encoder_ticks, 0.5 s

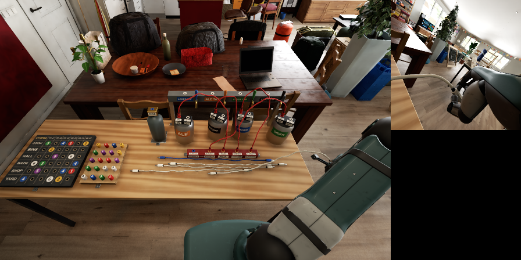R joints 55 50 109 -35 11, 436 -497 196, 29 -21 -94, 41 -86 32, 2, tips 17 34 105, 18 59 108, 6 44 63. Torso joints 801. Base. Camera 18 171 949, 65 -1 -76, -1 -100 0
2672,2623,3286,1644,2176,2,17,34,105,18,59,108,6,44,63,801,0,0,2048

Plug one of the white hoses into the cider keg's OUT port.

2621,2579,3295,1629,2433,0,19,44,101,20,48,102,6,44,63,801,0,0,2048
